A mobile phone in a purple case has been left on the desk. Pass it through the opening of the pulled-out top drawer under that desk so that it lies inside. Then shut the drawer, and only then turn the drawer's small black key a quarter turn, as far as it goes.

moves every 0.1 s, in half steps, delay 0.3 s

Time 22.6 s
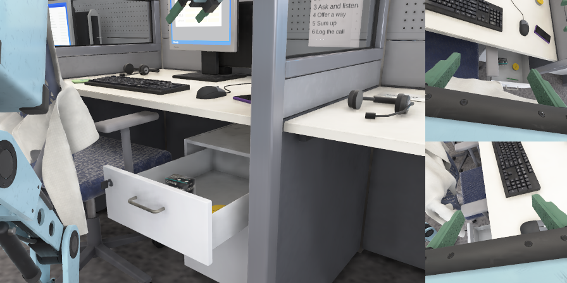C516 R477491539440560553565497576110e500398461 L379480534566564540566476429110e273479508

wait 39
R515514499497504497500
R533532500491506494500
R553552500486510490500
R568566500483514486496
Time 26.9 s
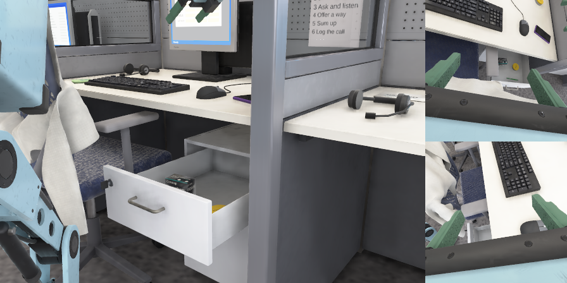C516 R477491539440560553565497576110e500398461 L379480534566564540566476429110e273479508

R577574498479516485500e505520546
R581576496479516485500e504524554
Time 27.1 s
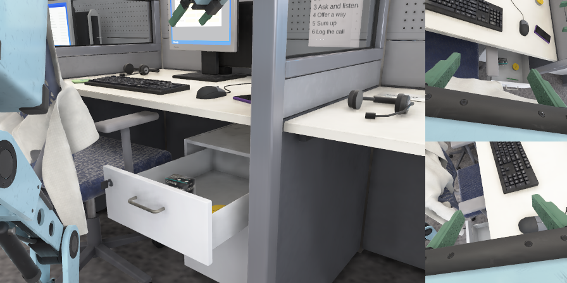C516 R480494539443563553566498575110e501399463 L378480533566564540566476429110e273479508

R582578499479516483500
R581576498479516483497
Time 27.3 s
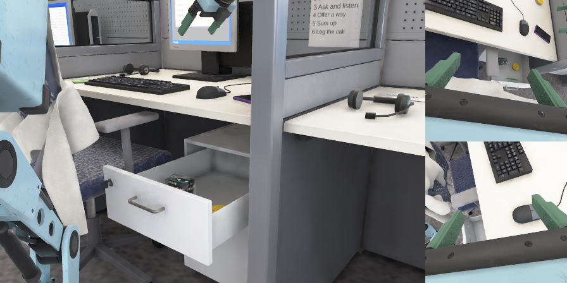C516 R490504539450570551571500570106e502403470 L379480534566564540566476429110e273479508

R581574496479518483500
R579574496479518485500
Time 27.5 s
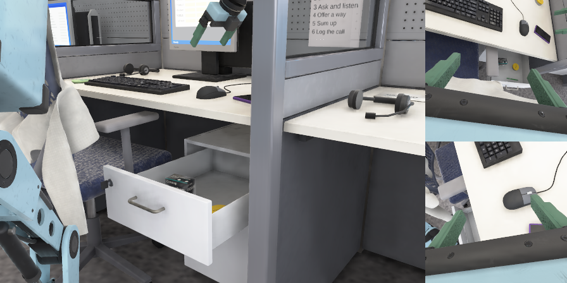C516 R497510538456576548574501567106e502404473 L379480533566564540566476429110e273479508

R577570498479516485500e499546557
R571566496481514485500e495546554
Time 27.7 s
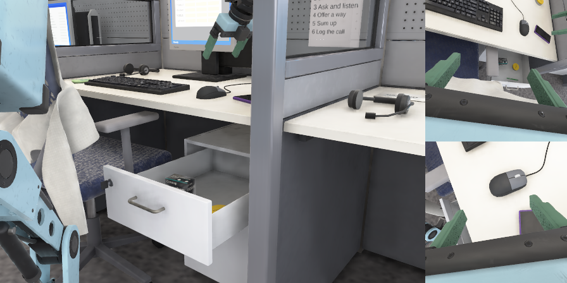C516 R506519538464582544578501562103e503409478 L379480534566564540566476429110e273479508

R552548498486510489500e497538538
R533530498492506492497e498526524
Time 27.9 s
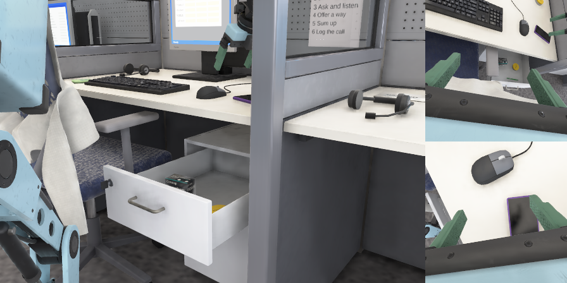C516 R514527538471587540582502557103e504414484 L379480533566564540566476429110e273479508

R516514500497504495497
hold
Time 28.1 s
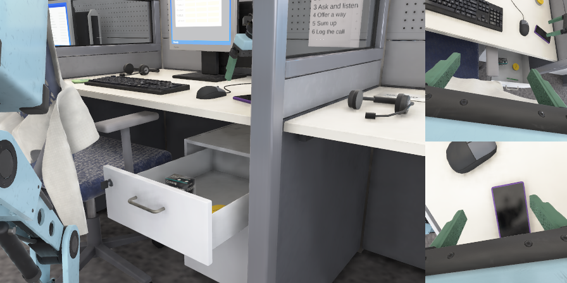C516 R522534537478591534585501552103e504419490 L379480534566564540566476429110e273479508

hold
hold
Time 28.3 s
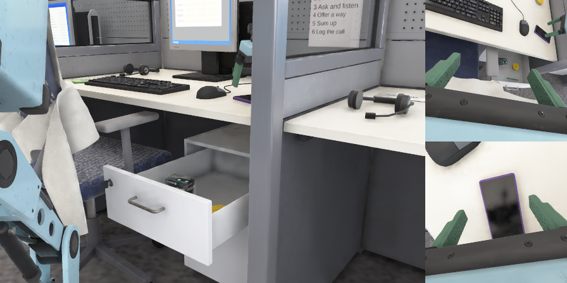C516 R527538537482593531587500550100e504423493 L379480533566564540566476429110e273479508

hold
hold
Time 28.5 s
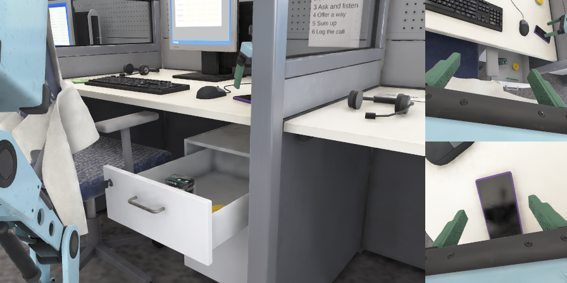C516 R527539537482593531587500549100e504423493 L379480534566564540566476429110e273479508

hold
hold
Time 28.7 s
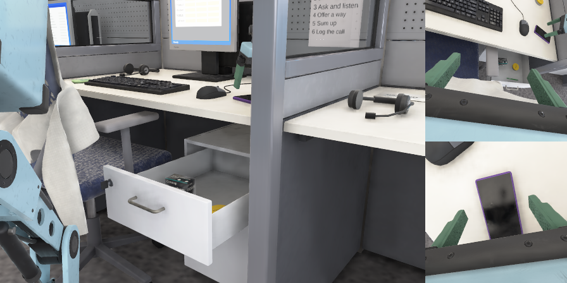C516 R527539537482593531587500549100e504423493 L379480534566564540566476429110e273479508

hold
R503512497
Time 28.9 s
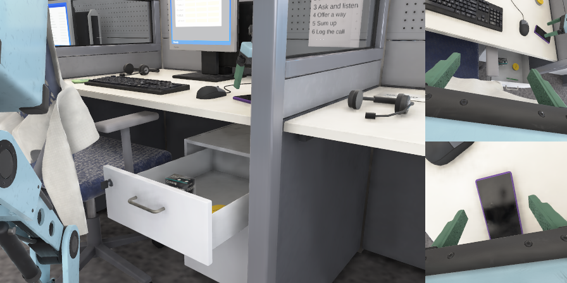C516 R527539537482593531587500549100e504423493 L379480534566564540566476429110e273479508

R505528495500498500500
R503540497
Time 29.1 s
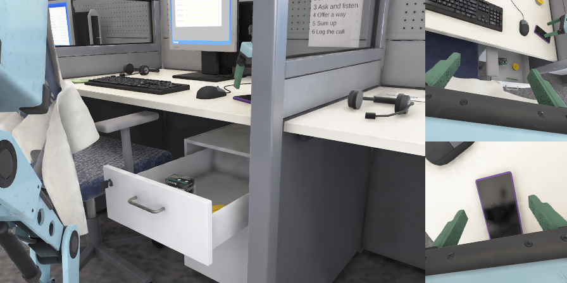C516 R527539537482593531587500549100e504423493 L379480534566564540566476429110e273479508

R501542502500498500497
R499532506
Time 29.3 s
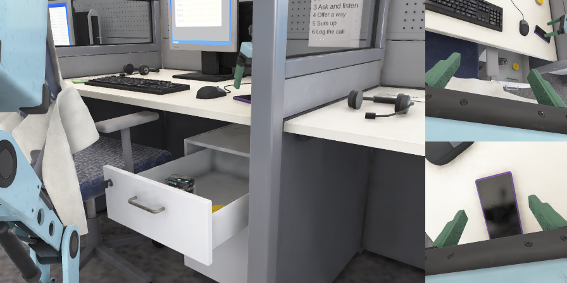C516 R527540537482593531587500549100e505425493 L378480534566564540566476429110e273479508

R497522505
hold
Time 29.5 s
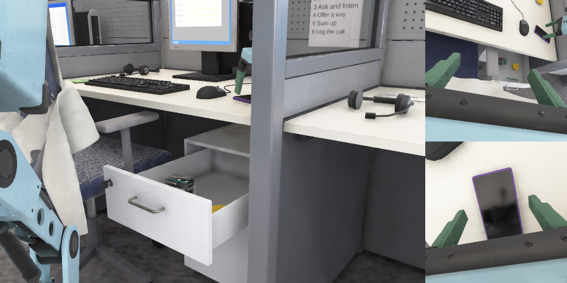C516 R528544536482593531587500550100e506427493 L379480534566564540566476429110e273479508

hold
R500500500
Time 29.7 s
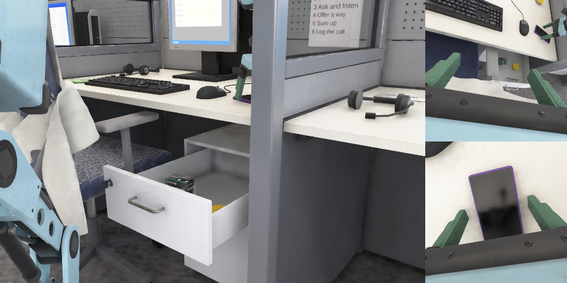C516 R527548537482593531586500550097e507431493 L379480534566564540566476429110e273479508

R500500500500500500460
R500500500500500500460
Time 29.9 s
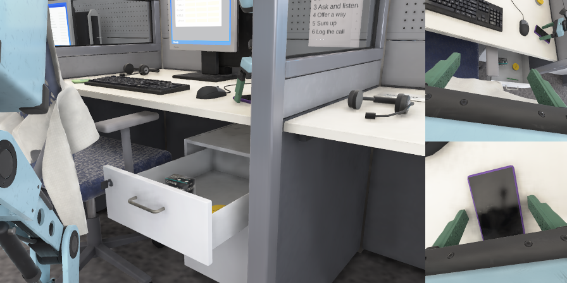C516 R527549537482593531586500550097e507432493 L379480534566564540566476429110e273479508

R500500500500500500460
R500500500500500500460
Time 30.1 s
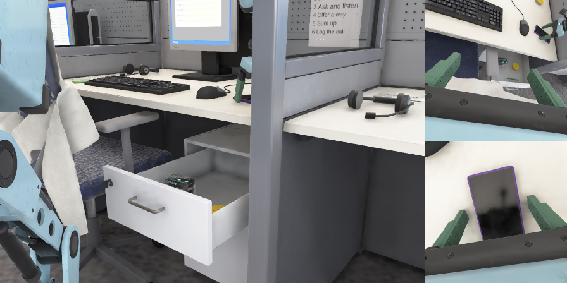C516 R527549537482593531586500550097e507432493 L379480534566564540566476429110e273479508

R500500500500500500460
R500500500500500500490
